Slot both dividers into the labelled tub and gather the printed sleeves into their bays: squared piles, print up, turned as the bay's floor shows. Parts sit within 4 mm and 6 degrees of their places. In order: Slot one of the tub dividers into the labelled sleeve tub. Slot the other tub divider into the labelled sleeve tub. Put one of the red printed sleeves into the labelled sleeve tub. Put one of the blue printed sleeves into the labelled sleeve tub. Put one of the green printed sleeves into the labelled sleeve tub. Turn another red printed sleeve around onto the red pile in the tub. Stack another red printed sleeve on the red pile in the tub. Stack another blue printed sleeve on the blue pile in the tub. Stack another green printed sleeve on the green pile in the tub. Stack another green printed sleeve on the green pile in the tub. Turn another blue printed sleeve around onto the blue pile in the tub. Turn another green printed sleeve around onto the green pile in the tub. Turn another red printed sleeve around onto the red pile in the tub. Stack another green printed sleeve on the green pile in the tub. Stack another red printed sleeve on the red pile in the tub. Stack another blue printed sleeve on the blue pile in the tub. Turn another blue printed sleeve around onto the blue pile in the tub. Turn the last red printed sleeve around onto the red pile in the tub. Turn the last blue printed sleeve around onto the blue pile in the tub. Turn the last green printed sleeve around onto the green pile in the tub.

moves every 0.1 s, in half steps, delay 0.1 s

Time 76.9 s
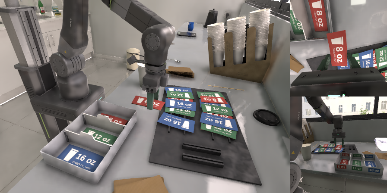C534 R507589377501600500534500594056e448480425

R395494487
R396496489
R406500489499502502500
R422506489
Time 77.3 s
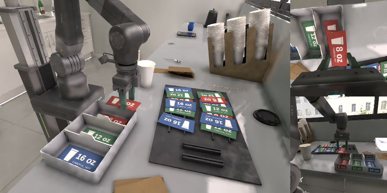C534 R484589374501600500535500594056e434475428

R449516493
R474524497
R492518501
hold
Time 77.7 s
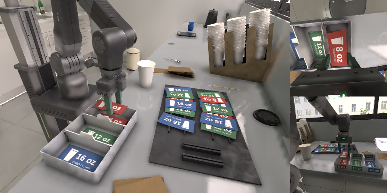C534 R475593373501600500535500594056e430474428

hold
R499498502
R499500502
R499508502
R499516502
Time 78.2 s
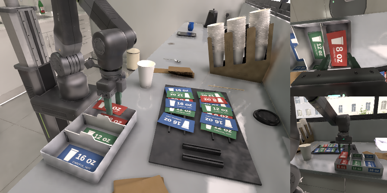C534 R475593373500600500535500594056e430474428

R499520502501500498500
R499522502
R499530502
R499540502
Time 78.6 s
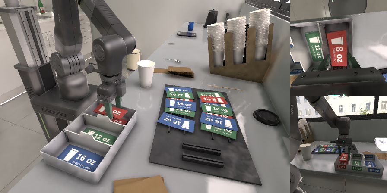C534 R474598373501600500535499594056e433475426

R499542502
R499540502
R500528500
R502518501498500499503
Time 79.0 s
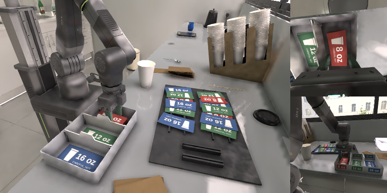C534 R474606373501600500535499594056e438477421

R499508502
hold
hold
hold
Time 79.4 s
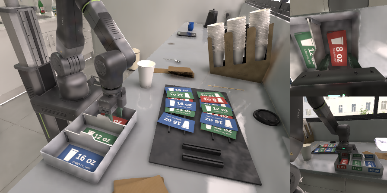C534 R475609373502600500535500594059e440478420

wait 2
R499476502
R499450502
R499426502
R505416504500500500503
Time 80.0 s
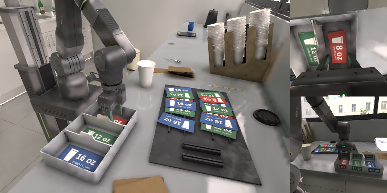C534 R475605373501600500535500594059e436476423

R530424511502498501500
R558444521502494501505
R584476529499494502500
R598498535500494500507
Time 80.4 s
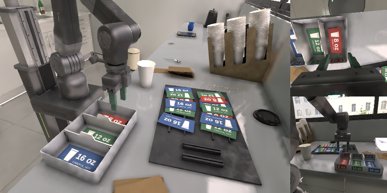C534 R481588375501600500533500594059e430473430

R604508537500494500500
R603510534500494500509
R603510534501494498500
R602508536501494498500
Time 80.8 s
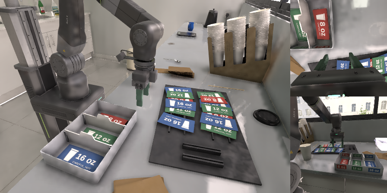C534 R503588383500600499529501596068e442477429

R601508537500494500500
R602508536500494500504
R602508536501494498500
R601508534501494498500
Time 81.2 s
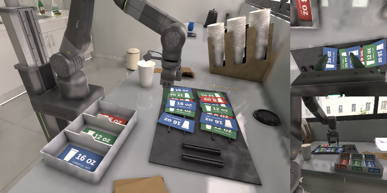C534 R526590391499600500524501597072e458483429

R599510533501494498500
R595516532500494500500
R574534526
R547548518501498498503
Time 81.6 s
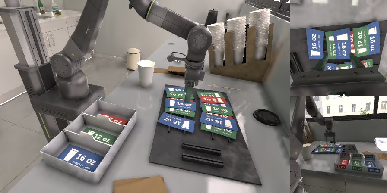C534 R549593398499600500520500598072e473493431

R522550508
R506542502500500497500
R499522502
R497506500
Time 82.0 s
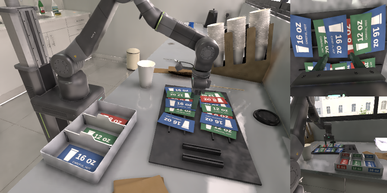C534 R556604400500600500519500598075e481499431

hold
hold
hold
hold
R497504500
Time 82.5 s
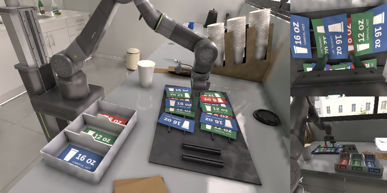C534 R556605400500600500519500598075e481499431

R496510499
R496512499
R497508500
R500504500
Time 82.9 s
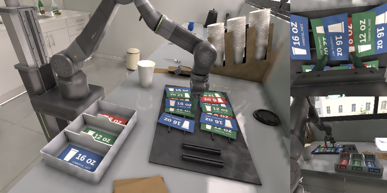C534 R555607400500600500519500598075e482500431

hold
hold
R497498500500498500497
hold
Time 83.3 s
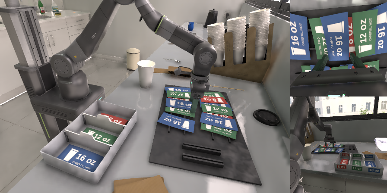C534 R555607400500600500519500598075e482500431

R497498500500500500500
R497498500500500500497
hold
R499498502500500500497
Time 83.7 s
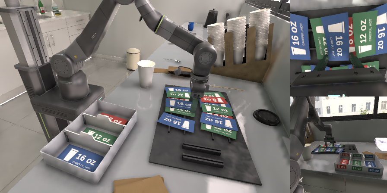C534 R555607400500600500518500598069e482500431

hold
hold
R498496499
R498486499
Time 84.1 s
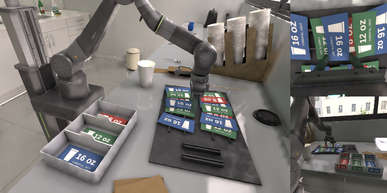C534 R555607400500600500518500598069e482500431

R497470500
R497442500498502499500
R493420497
R477410484498502496500
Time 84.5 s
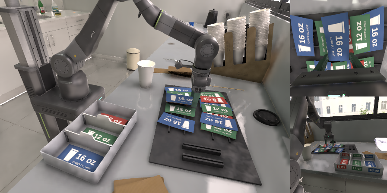C534 R555598400500600500519500598069e479498431

R459416467498504496500
R438442450497504497500
R424470439497504497500
R417488434497504495500
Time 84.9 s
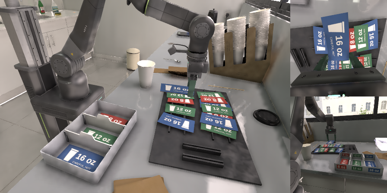C534 R545583392503600498522502598069e468489430

R414494434497504495500
R413496433497504497500
R414496431497504497500
R416496432495504496500
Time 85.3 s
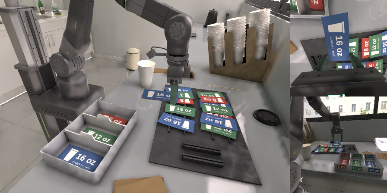C534 R526582377506600496525503597069e455483426

R414496434495504496500
R414496434495504496500
R414498434497504497500
R414496434497504497500
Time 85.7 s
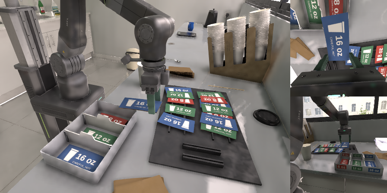C534 R508582361510599493528504596069e445479423

R414496434495504496500
R414496434494504498500
R416496435494504498500
R416496435497504497500
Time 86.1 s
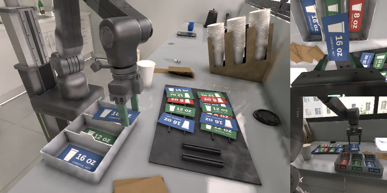C534 R489581346512599489531506595069e437477419

R414496434497504497500
R419500435495504496500
R427504444495504496500
R447518460
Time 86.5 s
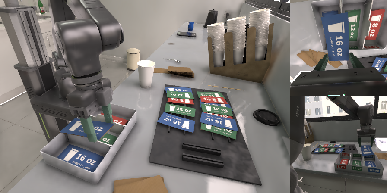C534 R473581333514598487533507594069e431477414

R469532478
R486542492
R496544499
R500542503
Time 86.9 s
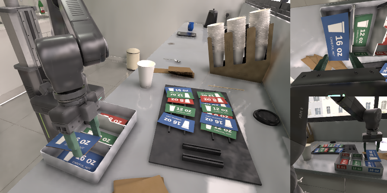C534 R465589327515598486534508594069e431479408

R500536503
R500520503
hold
hold
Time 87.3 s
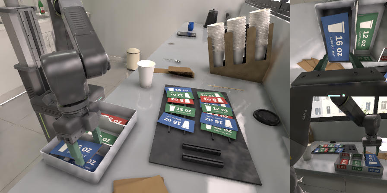C534 R465595327515598486534508594069e433481405

hold
hold
R500498503
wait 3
R499500504498502499500
R499506504497502497500
R497508503498500496500
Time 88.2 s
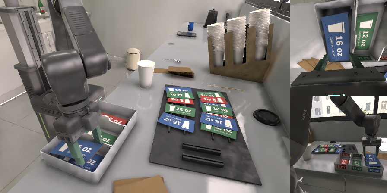C534 R465595327515598486534508594069e433481405

R499508504
R501504508
R502504507501500498500
R502504504505500497500
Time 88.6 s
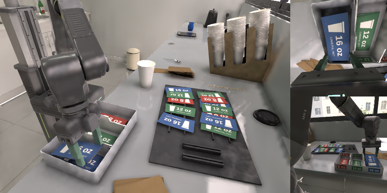C534 R465597327517597485535508593069e433481405

R500508503508500496500
R499508502507500498500
R499510502504500498500
R499510502504500498500
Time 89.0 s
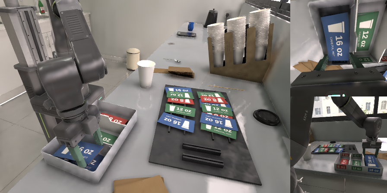C534 R466599328519598489535504594069e433482402

R499508502
R499506502503500500500
R499508502
R499510502
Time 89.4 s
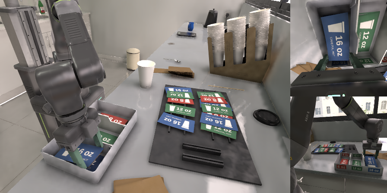C534 R465601328520598492535500594069e434483400

R500510503
R500510503500500500505
R500506503500500500503
hold
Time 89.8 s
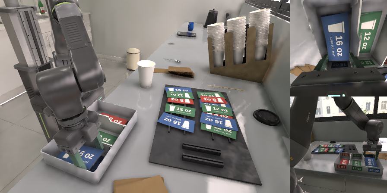C534 R465604327520598493535500594069e435484399

hold
hold
R499498502
hold
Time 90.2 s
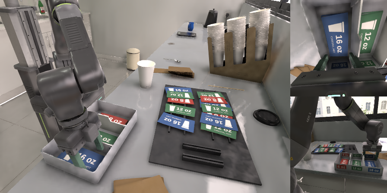C534 R465604328520598493535500594070e435484398

hold
hold
hold
hold
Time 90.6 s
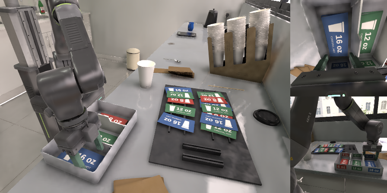C534 R465604327520598493535500594070e435484398

hold
hold
R499498502500500500497
hold
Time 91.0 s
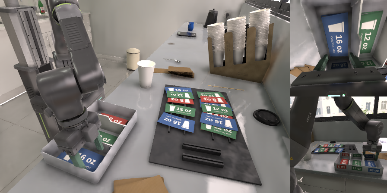C534 R465604327520598493535500594070e435484398

hold
R499498504500500500497
hold
R500486503
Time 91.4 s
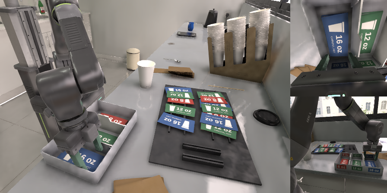C534 R465604327519598493535500594064e435484398

R499468502
R499444502
R500428503
R518428512
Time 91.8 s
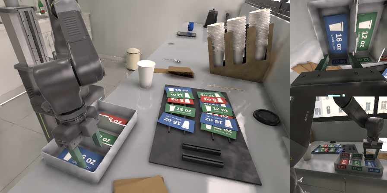C534 R465597327519598493535500594064e433482402

R546438526502498501500
R572462538502496504500
R589488546
R596504549500496503500
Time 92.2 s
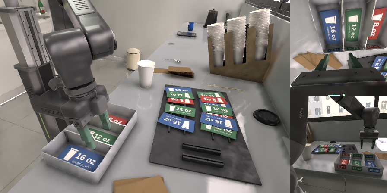C534 R474584332518598493534500594064e433479410

R598506550500496503500
R597504552502496501500
R597504552502496501500
R595504551502496504500
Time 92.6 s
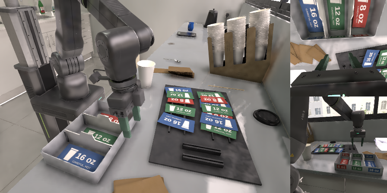C534 R496585343516599494531500595064e442480413

R595504551
R596504549502498501500
R595502551502496501500
R595502551500496503500
